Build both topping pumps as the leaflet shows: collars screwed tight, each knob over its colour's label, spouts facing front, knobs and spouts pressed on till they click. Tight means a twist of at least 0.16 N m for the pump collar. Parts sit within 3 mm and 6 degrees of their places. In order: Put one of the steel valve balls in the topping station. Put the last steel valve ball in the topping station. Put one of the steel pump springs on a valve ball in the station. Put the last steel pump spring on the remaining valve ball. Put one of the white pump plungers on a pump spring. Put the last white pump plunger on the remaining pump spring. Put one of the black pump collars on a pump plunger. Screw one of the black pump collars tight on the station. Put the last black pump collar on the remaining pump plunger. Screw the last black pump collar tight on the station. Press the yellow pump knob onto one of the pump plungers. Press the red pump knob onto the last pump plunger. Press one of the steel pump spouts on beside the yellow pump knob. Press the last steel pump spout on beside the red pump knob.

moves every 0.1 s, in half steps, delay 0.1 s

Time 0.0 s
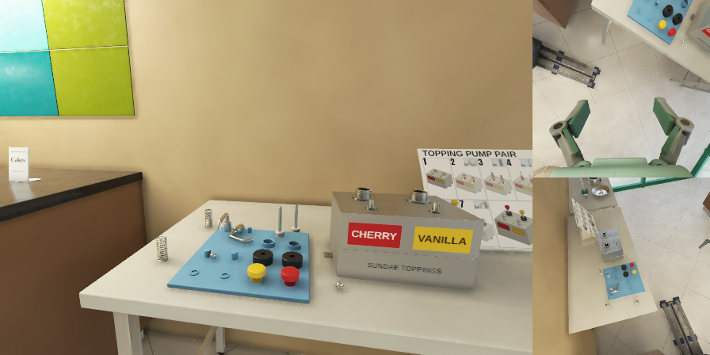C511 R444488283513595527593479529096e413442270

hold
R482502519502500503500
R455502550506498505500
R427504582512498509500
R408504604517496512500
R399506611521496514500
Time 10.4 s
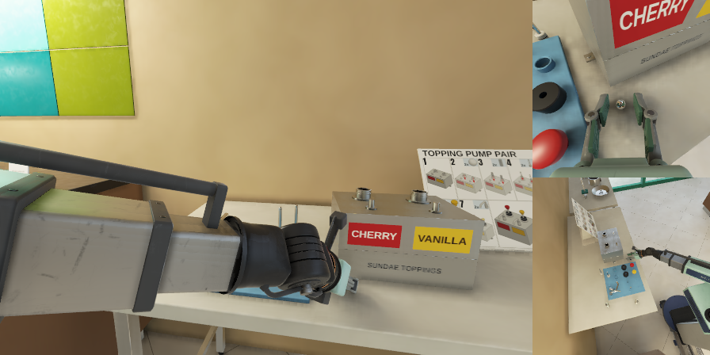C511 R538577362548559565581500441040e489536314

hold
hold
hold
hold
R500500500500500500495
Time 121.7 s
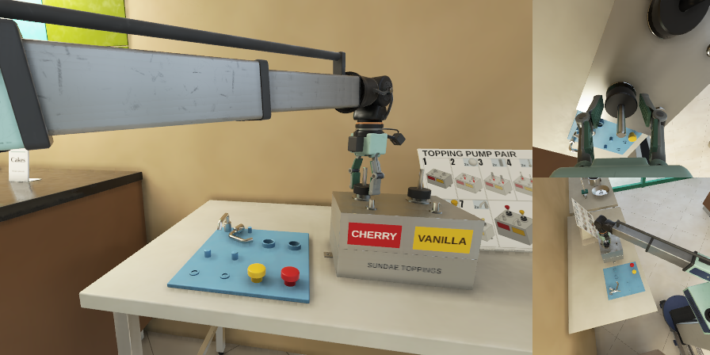C511 R563537402500600500536500407058e543482386

hold
hold
R500500500500500500500
R500500500500508500500
R500502500500546500495
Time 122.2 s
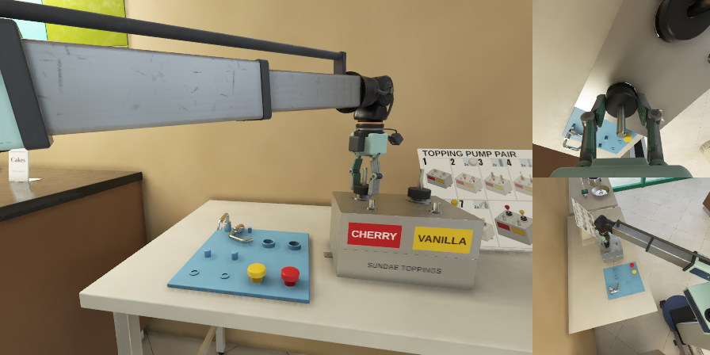C511 R563537402499600500540501409048e543482386

R500502500500590500500
R500502500499626498500
R500502500499644498500
R500502500498650501500
R500502500498652501500
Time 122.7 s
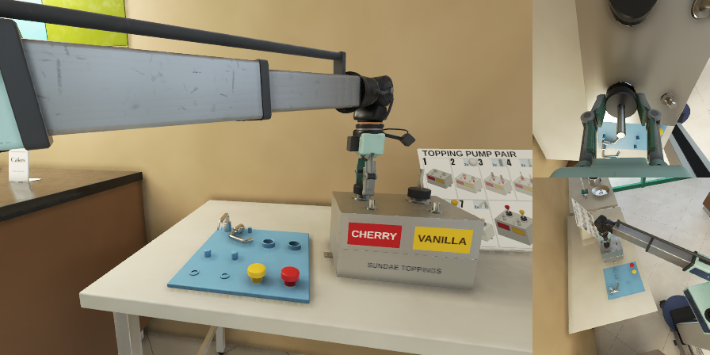C511 R563537402500600500485500401048e543482386

R500502500498652501500
R500502500498652501500
R501502502498652501500
R501502502498654501500
R501502502498654501500
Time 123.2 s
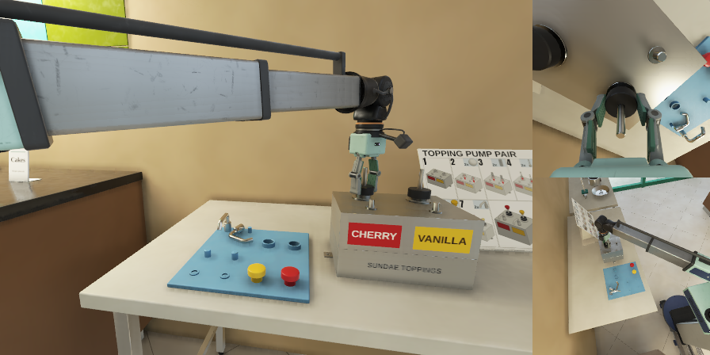C511 R562537401500600501408500461048e543483386

R501502502498654501500
R501502502498654501500
R501502502500654500500
R501502502500652500500
R501502502500652500500
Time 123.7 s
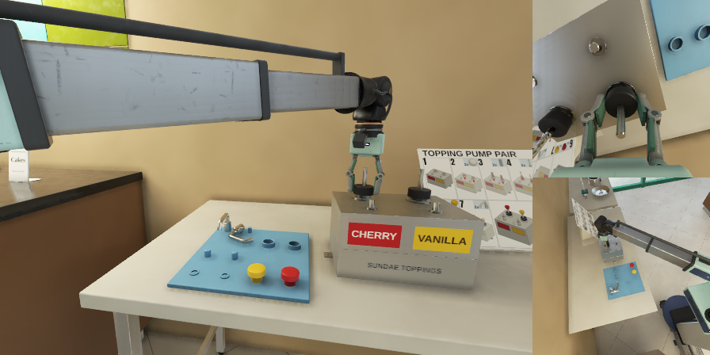C511 R562537401500600500419500559048e543483386

R501502502500652500500
R503502500500654500500
R503502500500654500500
R503502500500654500500
R503502500500654500500
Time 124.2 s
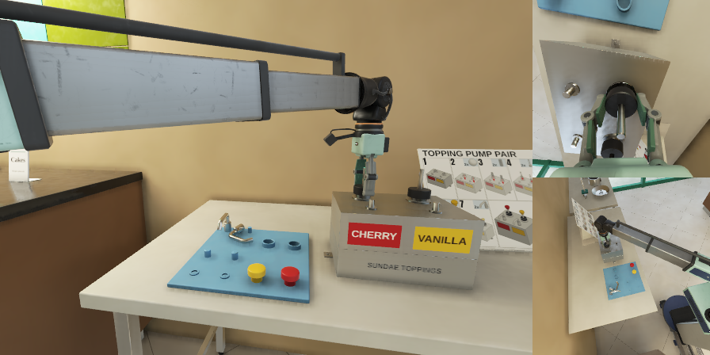C511 R562537402500600500508500600048e543483386

R503502500500654500500
R503502500500654500500
R502502499500652500500
R502502499499652498500
R502502499499652498500
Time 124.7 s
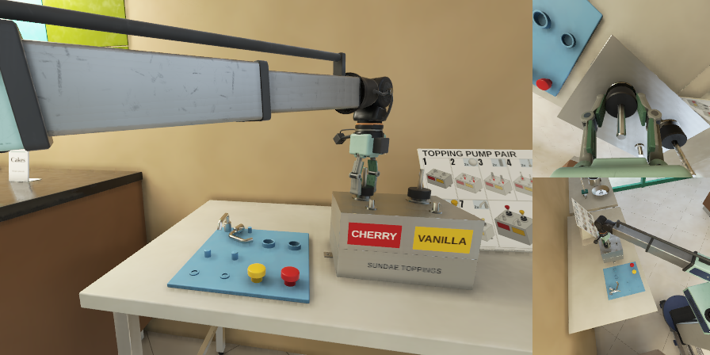C511 R562537402499600500590500544048e543483386

R502502499498654501500
R502502499500646500500
R502502499500608500500
R500502500500564500500
hold
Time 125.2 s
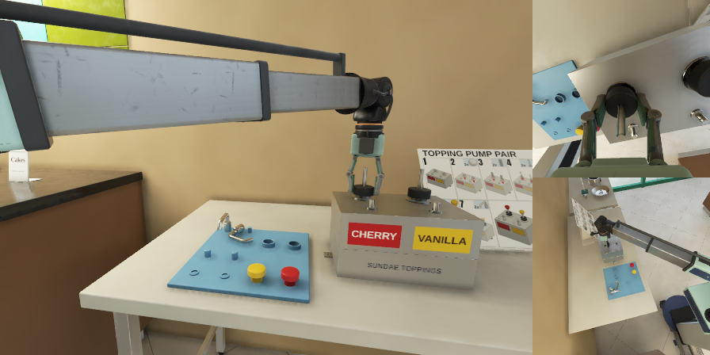C511 R562537402500600500587500451048e543483386

hold
hold
hold
R500500500500500500510
hold
hold
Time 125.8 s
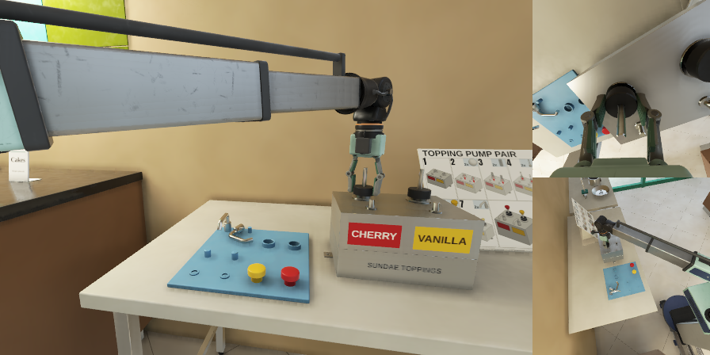C511 R562537402500600500580500441048e543483386

hold
R500500500500492500500
R500500500500454500500
R500500500500410500500
R500500500500374500500
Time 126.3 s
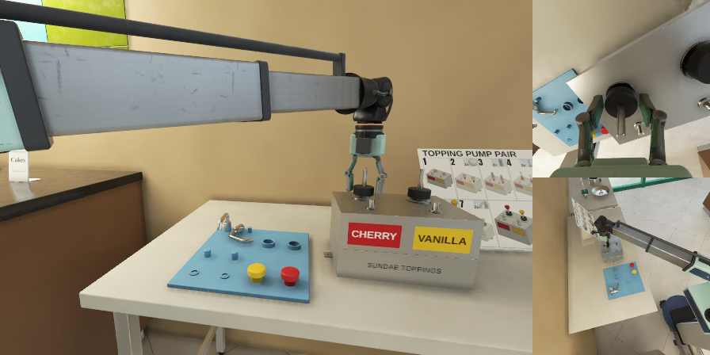C511 R563537402500600500584500445058e543483386

R500500500500356500500
R500500500500350500500
R500500500500346500500
R500500500500346500500
R500500500500346500500
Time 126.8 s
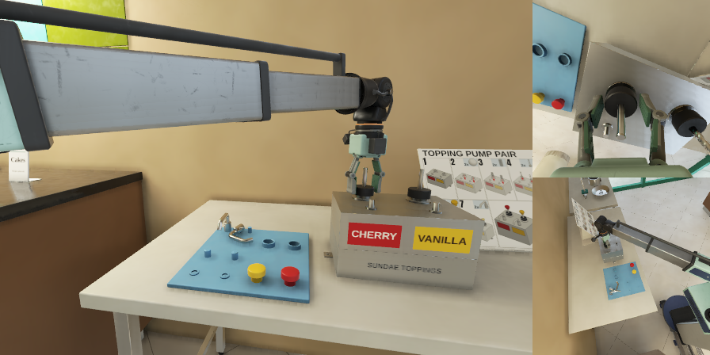C511 R562537402500600500594500533058e543483386

R500500500500346500500
R500500500500352500500
R500500500500390500500
hold
hold
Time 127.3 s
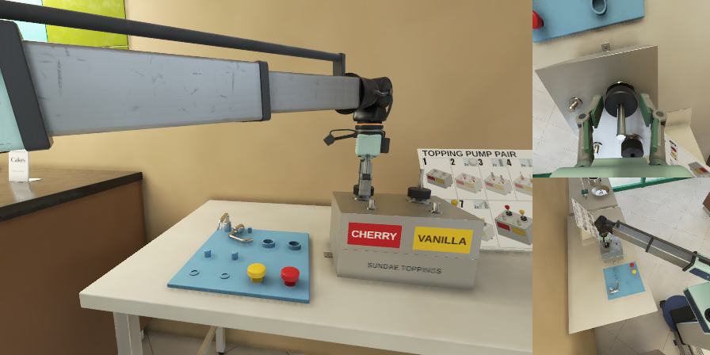C511 R562537402500600500525500597058e543483386

R500500500500490500487
hold
hold
hold
hold
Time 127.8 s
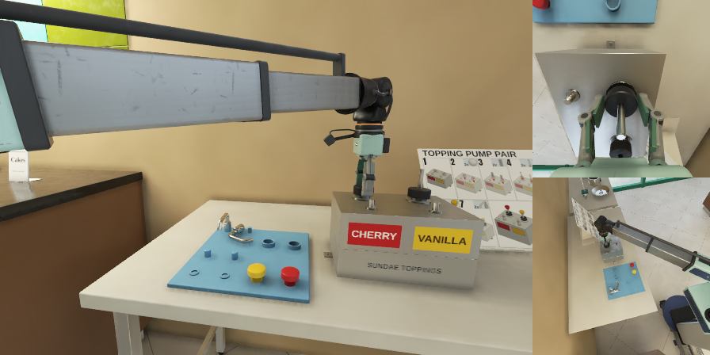C511 R562537402500600500513500599049e543483386

hold
R500502500500506500495
R500502500500536500500
R500502500500572500500
R500502500500600500500
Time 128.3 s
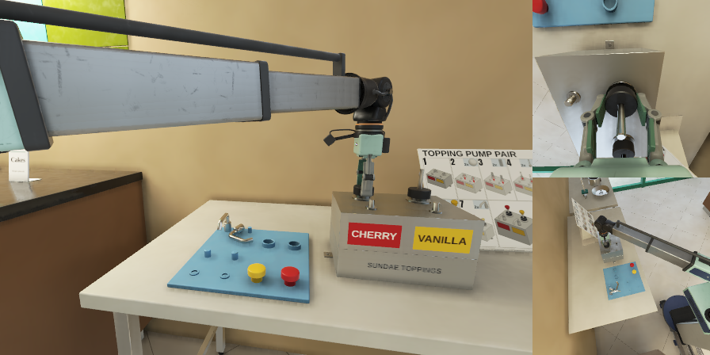C511 R562537402500600500521500598048e543483386

R500502500500614500500
R500502500500620500500
R500502500500622500500
R500502500500622500500
R501502502500620500500
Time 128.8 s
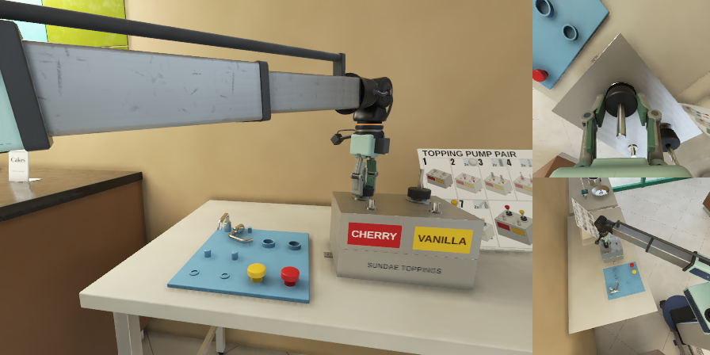C511 R562538401500600500583500556048e543483386

R501502502500612500500
R501502502500600500500
R501502502500580500500
R501502502500562500500
R501502502500540500500
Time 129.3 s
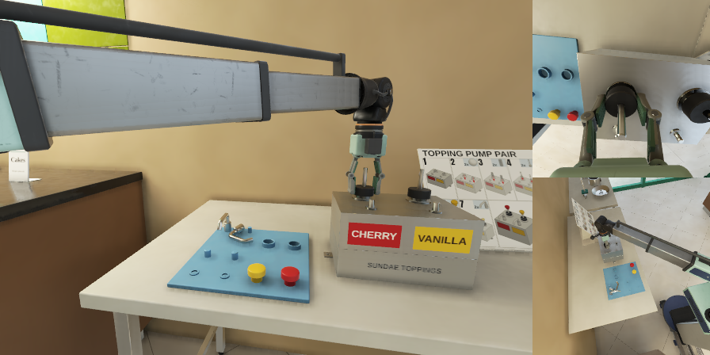C511 R562538401500600500600500491048e543483386

hold
hold
hold
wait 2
R502500499500502500518
hold
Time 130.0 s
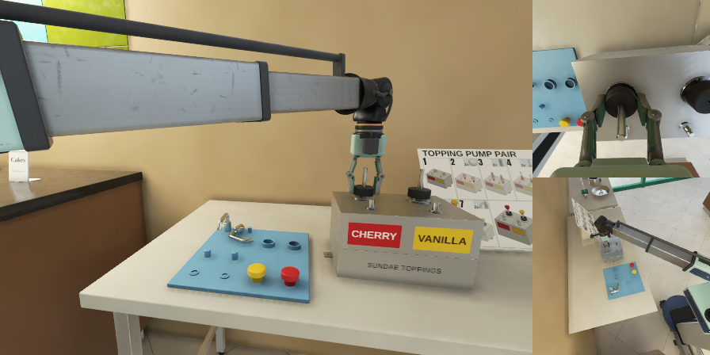C511 R562538402500600500598500479048e543483386

hold
hold
R498500501
hold
hold
hold
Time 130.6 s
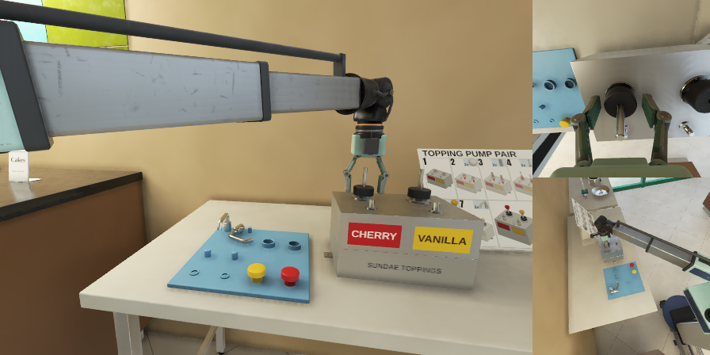C511 R563538402500600500598500478067e543483386

R491462495507500499496
R477430487516498498500
R444428467526498495500
R412452449535498493500
R388492437539498492500
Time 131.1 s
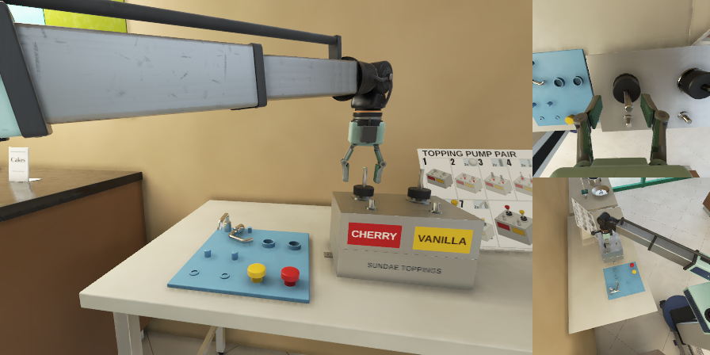C511 R558529399501600509598501479063e540477381

R378516430541498491500
R377532429541498491500
R377540429542498493500
R375542430542498493500
R375544430542500493500
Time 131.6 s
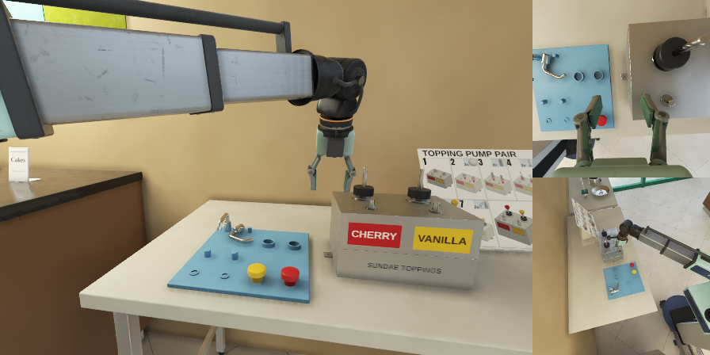C511 R535533386506593536598501481063e513482354

R375542427542500493500
R375542427542498493500
R377548429542498493500
R381554430544498491500
R391570438544498491500
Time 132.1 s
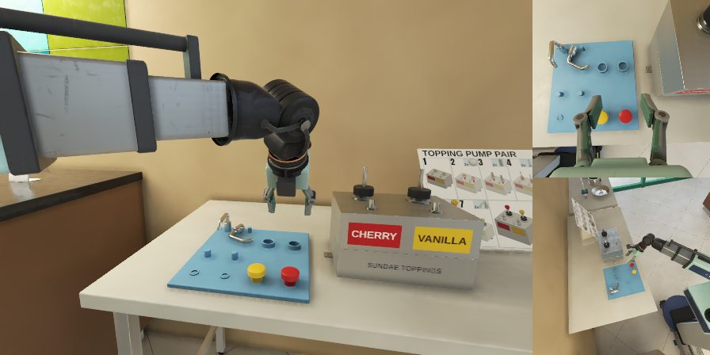C511 R510542372510579561598501482063e486496326

R406586447541498491500
R435594462534500494500
R463590478525500496500
R484564489515500496500
hold
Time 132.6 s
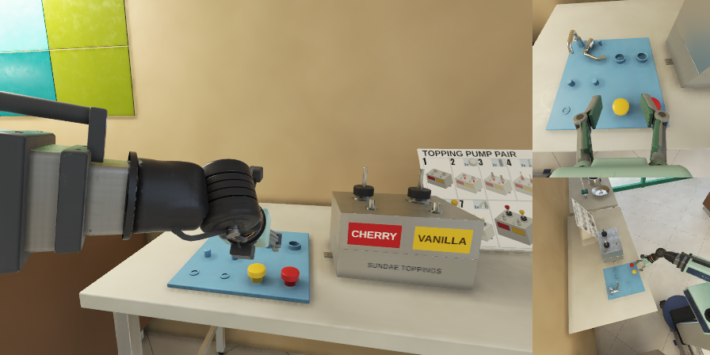C511 R496558364513561578599501483063e467517308

hold
R499506498500500500500
hold
hold
R500500500
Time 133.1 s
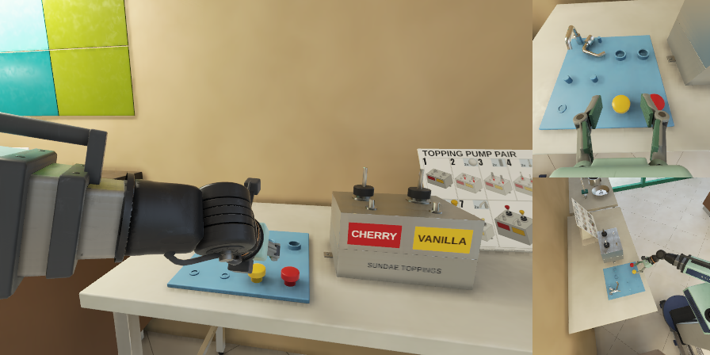C511 R495561363514559579599500483063e466522306

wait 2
R501520507
R500538513
R502554519
R502558519
R502552516
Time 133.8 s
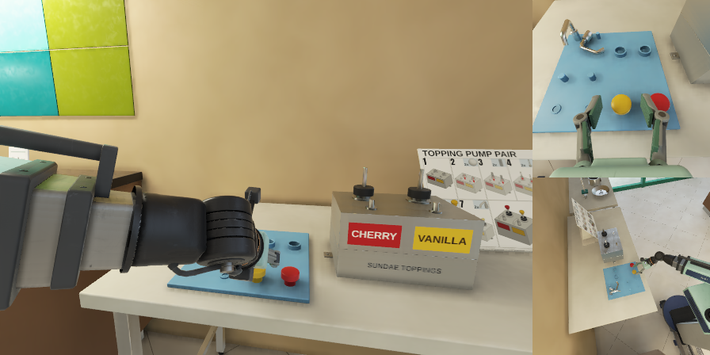C511 R495567365514559579599500483063e467526307

R503540513
R501524507
hold
hold
R500502500500500500460
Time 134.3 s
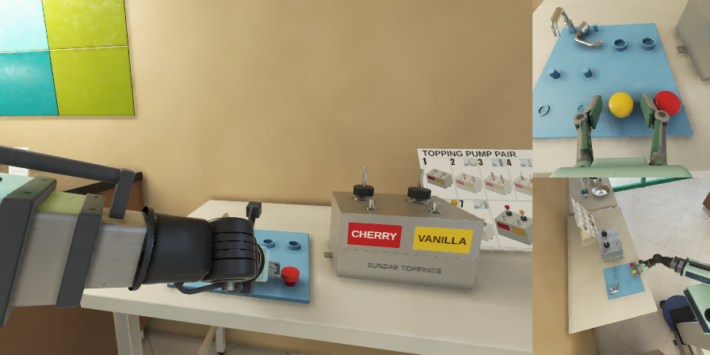C511 R496573367514559579599500483063e467532310

R500502500500500500460
R500500500500500500460
hold
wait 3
R500500500500500500460
R500500500500500500462
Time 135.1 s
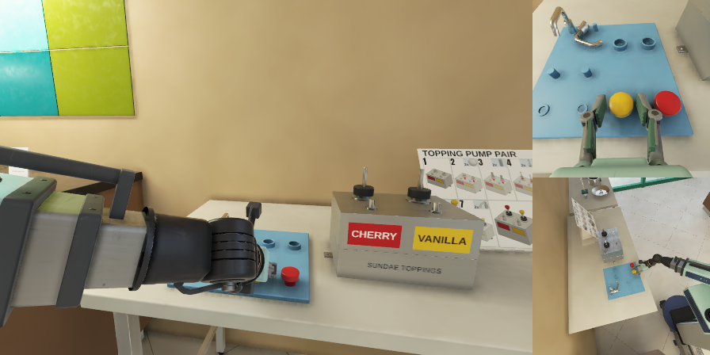C511 R496573367514559579599500483038e467532310

hold
hold
hold
R500470500
R501438502
R504402502500504500500
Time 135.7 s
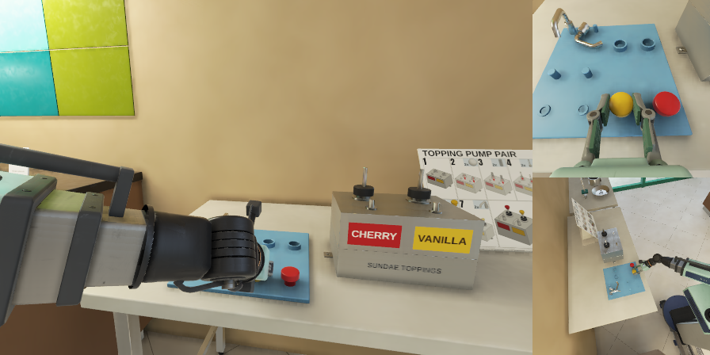C511 R496571367514559579599500483036e467531310

R512384503500506500500
R536380510500510500500
R562384518500514500500
R589400527503516500500
R611416533503518500500
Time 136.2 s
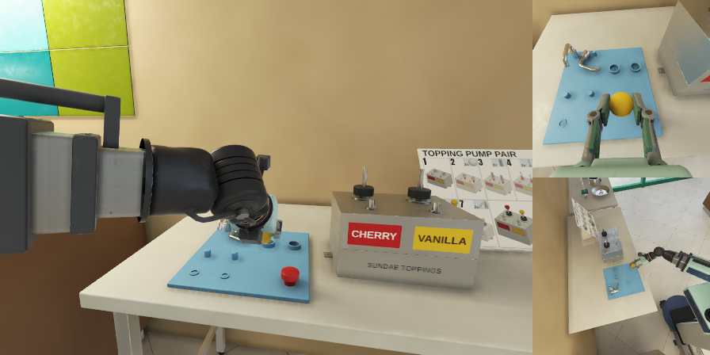C511 R501550369518560578597500478035e469515311

R625432537502518499500
R633442539502518499500
R636448539500518500500
R638452538500518500500
R638454538500518500500
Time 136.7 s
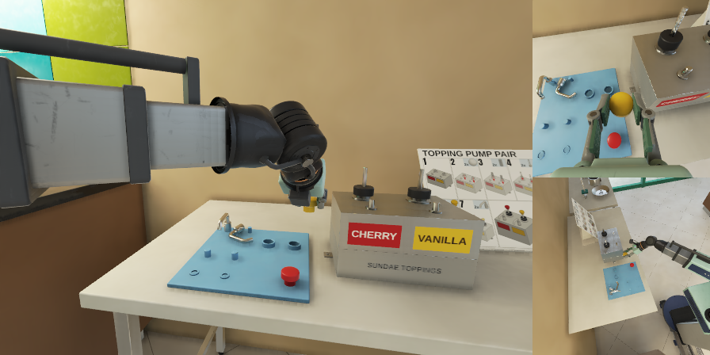C511 R526537376527560576594501466035e487504319

R636454539502518499500
R636452539502518499500
R637452540500518500500
R637452540500518500500
R637454540500518500500
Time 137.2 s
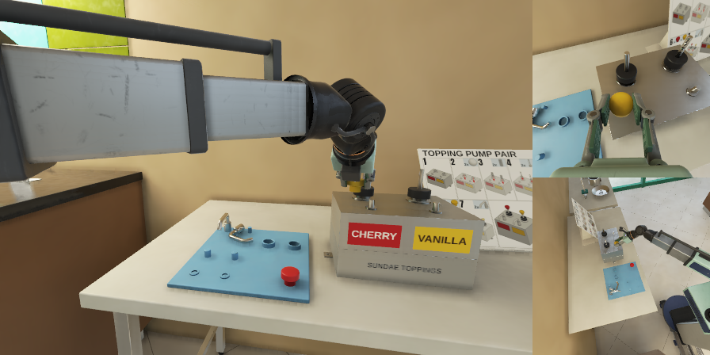C511 R553528384535560572590501456035e509496329

R636452539500518497500
R636452539500518497500
R636454539500518500500
R635458537500518500500
R620472534500516500500
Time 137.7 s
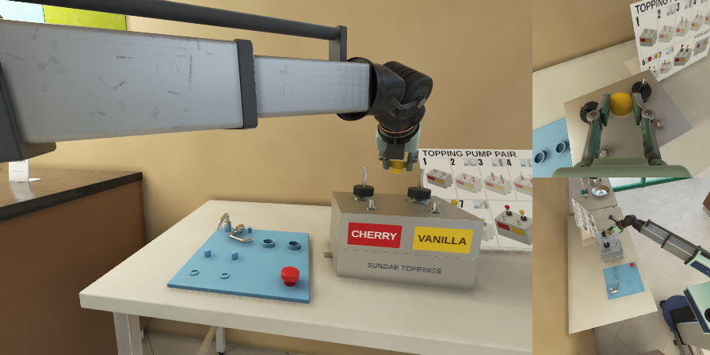C511 R579519391544560567584500445035e530488340

R596486527500512500500
R562496518
hold
R512500503
hold
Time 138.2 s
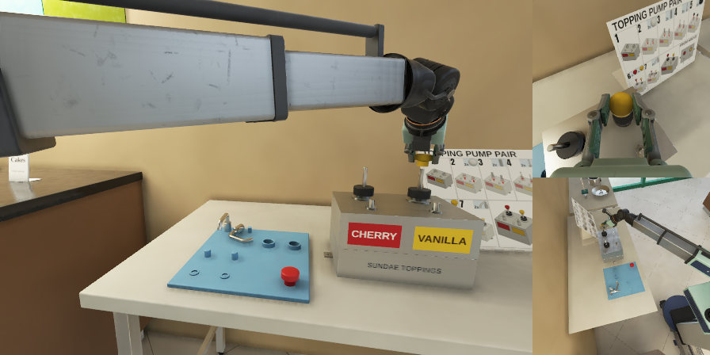C511 R594516396548560564580501440035e545485347

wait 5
R500502500
R499506498
R499510498
R499512498
R500514500
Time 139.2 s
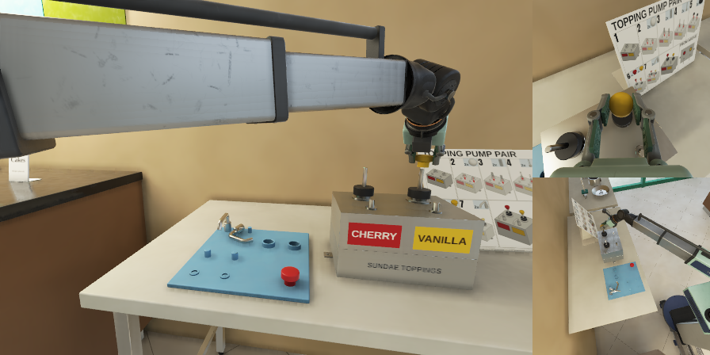C511 R594517396548560564580501440035e546485347

R500514500
R500514500
R500512500
R500510500
hold
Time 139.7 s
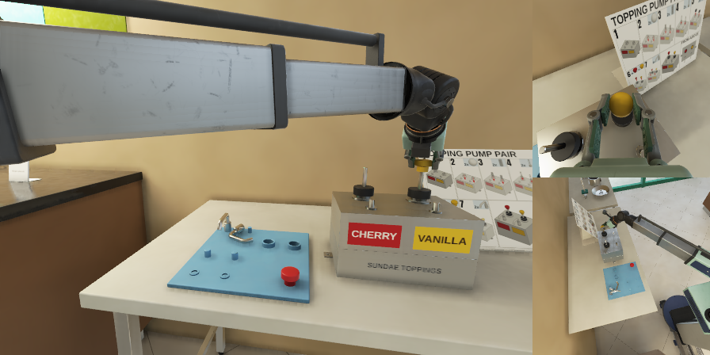C511 R594520396548560564580501440035e545488347

hold
hold
hold
R500504500
R500508500
R500512500
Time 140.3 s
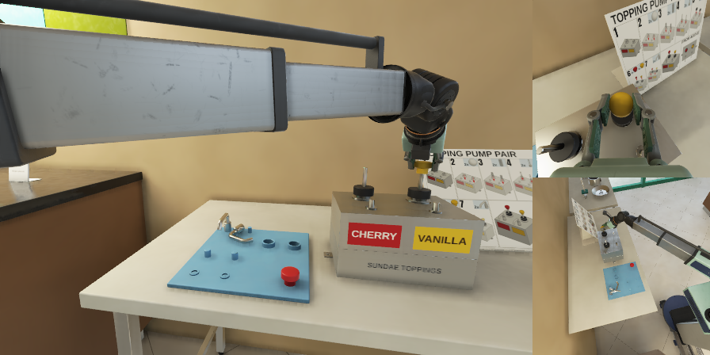C511 R594521396548560564580501440035e545489347

R500514500
R500516500
R501518502
hold
R501520502498500501500
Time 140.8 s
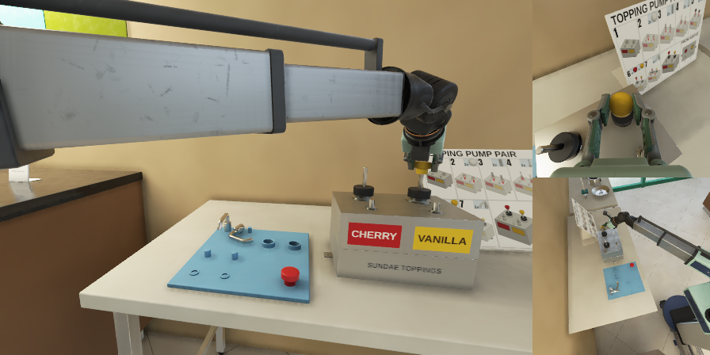C511 R594521395548559565580501440035e545490347

hold
R501522502
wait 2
R503512500
R503506500497500502525
R503504500
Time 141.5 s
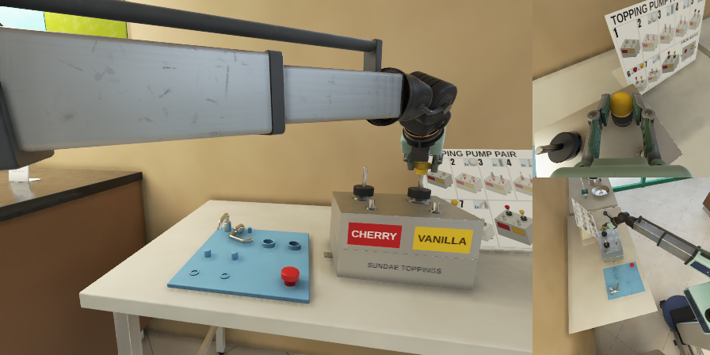C511 R594521395549558565580501440036e545490347

hold
hold
R498498501
hold
hold
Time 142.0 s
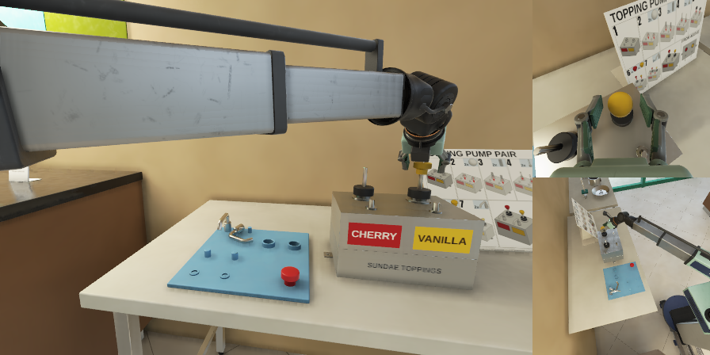C511 R594522396548560564580501440061e545490347

R500500500
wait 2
R486464488
R466436476500498500500
R431438460
R402468449502496499500
R383512446
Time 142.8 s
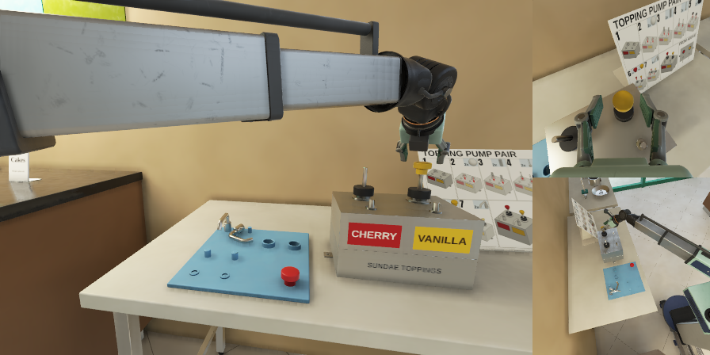C511 R590515393548560564580500440061e541483344

R376542447502496499500
R374560451499496498500
R375570453499494498500
R375574453
R375574450500494500500
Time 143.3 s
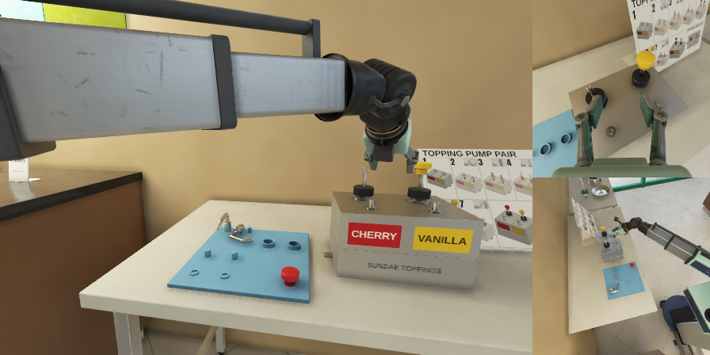C511 R567521383547559566582500442061e518490333

R374574451
R374574451500496500500
R375574453500496500500
R375574453500494500500
R377574451
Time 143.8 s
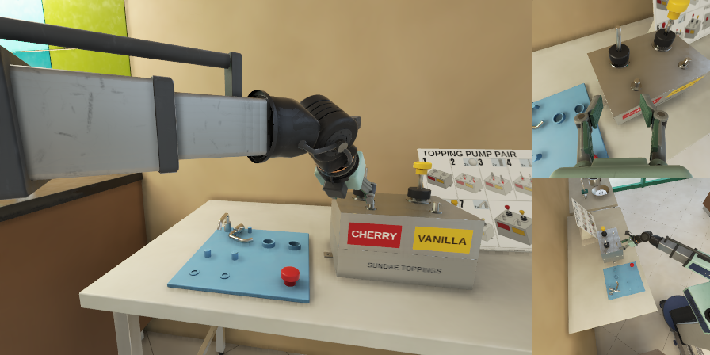C511 R542536373545559567583500445061e495502323

R377574451500494500500
R379580452
R386586454500496500500
R412586464
R439580476498496501500
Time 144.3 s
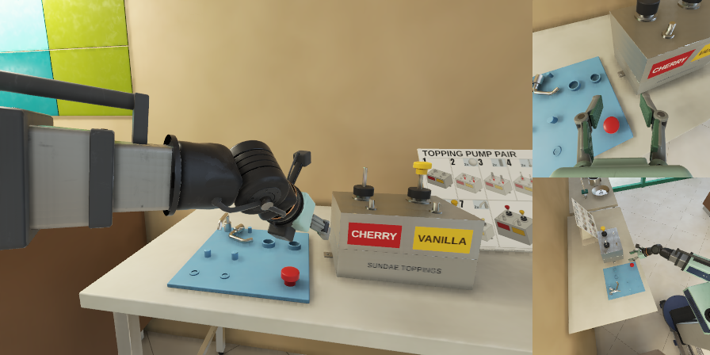C511 R519551364543558569585499447061e473515312

R467558487498498501500
R485534494
hold
R497506500
hold
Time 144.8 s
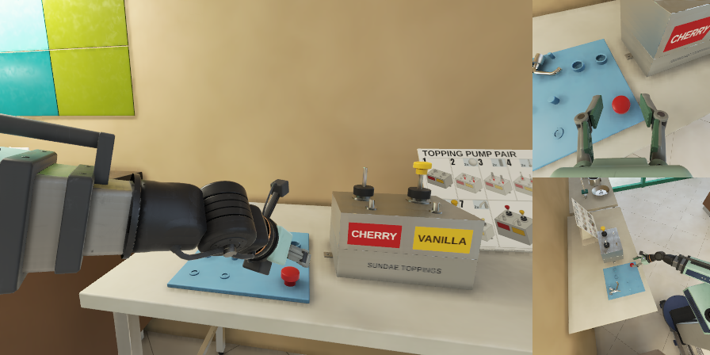C511 R511562361542558569586499448061e466523309

hold
hold
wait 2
R504518505
R506536508
R508550514501498502500
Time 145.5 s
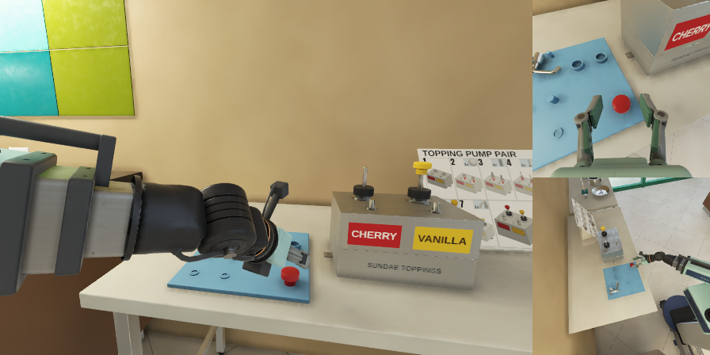C511 R511563361542559569586499449061e466524309

R509554515
R508548514
R506538511
R503524508
R502512503
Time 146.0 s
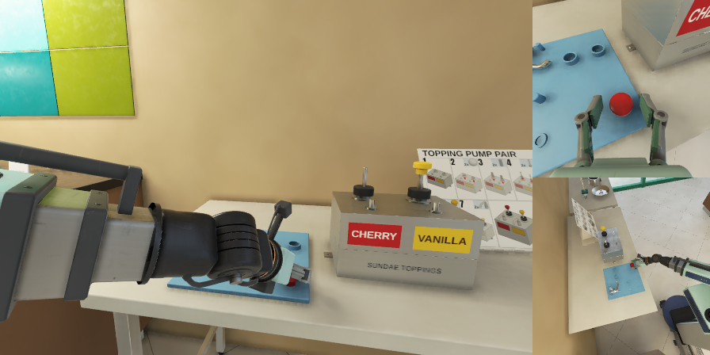C511 R512572364541558570586500449061e469531311

hold
R500502500500500500460
R500500500500500500460
R500500500500500500460
R500500500500500500460
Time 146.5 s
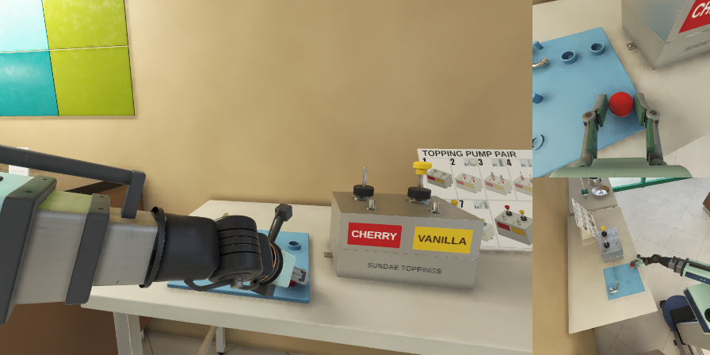C511 R513573364541558570586500449037e469533312

R500500500500500500490
R500500500500500500490
R500500500500500500490
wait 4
R500470500
R500436500
R503404500
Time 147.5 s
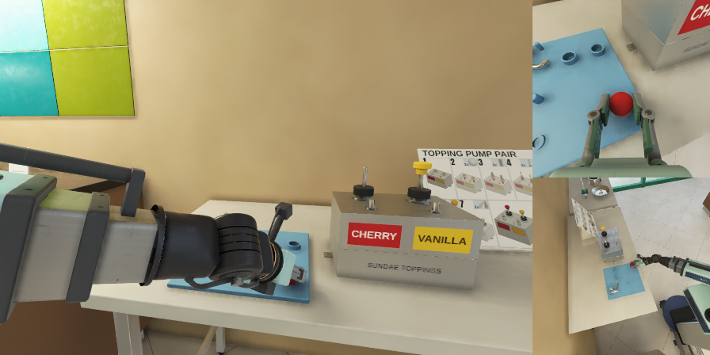C511 R513571364541559570586500449035e469532312

R506386505
R523378517
R542378531
R564388547500502500500
R579398560
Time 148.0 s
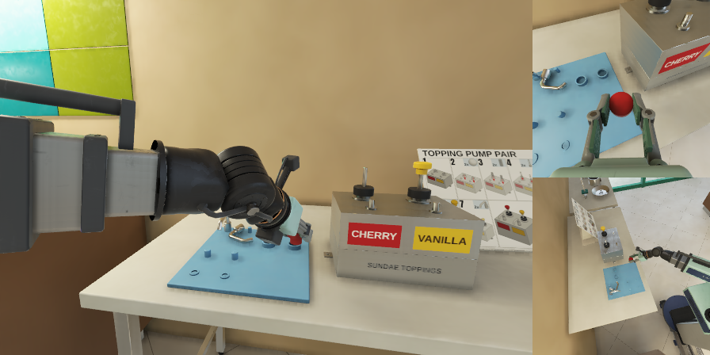C511 R516549367541559570586500449035e471515313

R591410569
R597420574
R601426576
R603428577
R603428577
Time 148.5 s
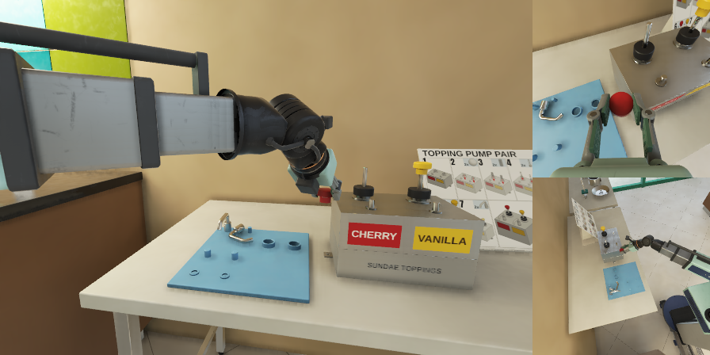C511 R534533380541559569586500449035e488501326

R603428577
R604430579
R601434576
R591450569502502499500
R574468557
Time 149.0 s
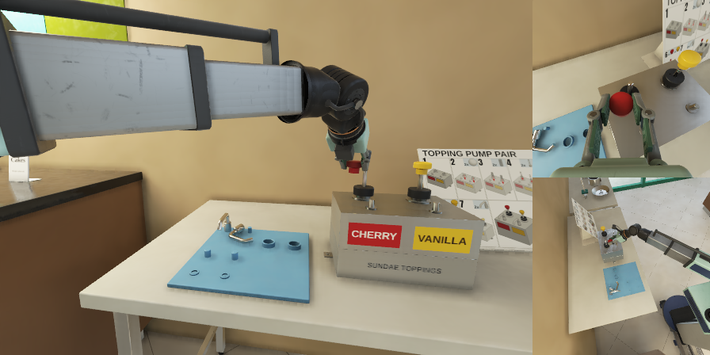C511 R554519395541559569586500449035e508489341

R548486536
hold
hold
hold
hold
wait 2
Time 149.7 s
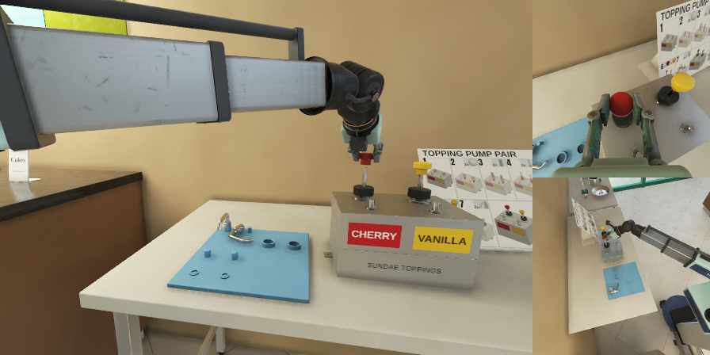C511 R562516401542559569585500448035e518486348

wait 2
R501502502
R501506502
R501510502
R500512500
R500512500
R502514499
R502514499
